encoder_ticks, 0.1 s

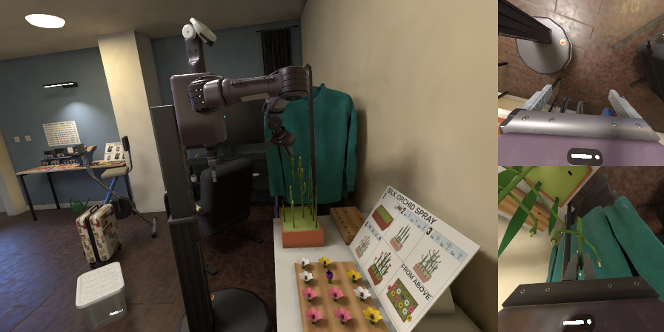R joints 92 22 -104 115 -55 -31 138, 449 61 364, 44 34 -83, -61 79 0, 9. L joints 50 121 -135 137 -11 -28 74, 46 366 209, 0 0 -100, 0 100 0, 110. Torso joints 923. Base. Camera 101 -1103 614, 11 97 -24, 99 -14 -10
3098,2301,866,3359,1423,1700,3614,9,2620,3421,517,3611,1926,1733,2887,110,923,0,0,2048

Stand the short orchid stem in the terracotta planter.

3053,2295,822,3357,1437,1657,3632,0,2621,3419,516,3611,1928,1731,2888,110,924,0,0,2048
